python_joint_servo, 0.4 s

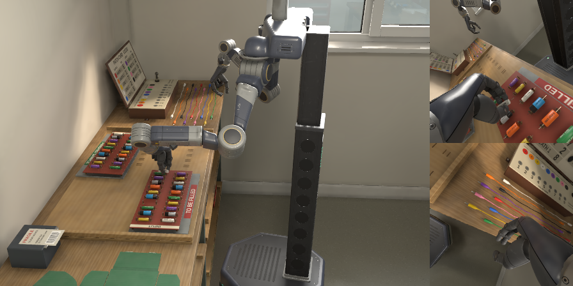R joints 71 26 -42 108 26 -115 -17, 343 -378 135, -43 0 -90, 90 0 -43, 20, tips 15 30 124, 24 64 125, 6 64 125, -10 40 66, -21 39 59. L joints 77 55 -71 68 91 -105 -104, 386 389 103, 0 -9 -100, 7 99 -9, 8, tips 15 -35 124, 24 -58 125, 6 -58 125, -10 -42 59, -22 -41 54. Torso joints 683. Base. Camera -183 1812 965, 23 -87 -44, -97 -25 -1
right.servo_j([1.241, 0.460, -0.738, 1.892, 0.456, -2.011, -0.288])
right.gripper.move(0.020)
right.move_thumb(0.015, 0.030, 0.124)
right.move_index(0.024, 0.064, 0.125)
right.move_middle(0.006, 0.064, 0.125)
right.move_ring(-0.010, 0.040, 0.066)
right.move_little(-0.021, 0.039, 0.059)
left.servo_j([1.347, 0.964, -1.235, 1.188, 1.596, -1.828, -1.817])
left.gripper.move(0.008)
left.move_thumb(0.015, -0.035, 0.124)
left.move_index(0.024, -0.058, 0.125)
left.move_middle(0.006, -0.058, 0.125)
left.move_ring(-0.010, -0.042, 0.059)
left.move_little(-0.022, -0.041, 0.054)
torso.move(0.683)
base.move(0.000, 0.000, 0.000)

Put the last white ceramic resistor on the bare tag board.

right.move_thumb(0.015, 0.029, 0.124)
right.move_index(0.024, 0.065, 0.125)
right.move_middle(0.006, 0.065, 0.126)
left.servo_j([1.314, 1.085, -1.163, 0.812, 1.622, -1.845, -1.998])
left.gripper.move(0.000)
left.move_thumb(0.015, -0.040, 0.123)
left.move_index(0.023, -0.057, 0.125)
left.move_middle(0.006, -0.056, 0.124)
left.move_ring(-0.010, -0.041, 0.060)
left.move_little(-0.021, -0.041, 0.054)
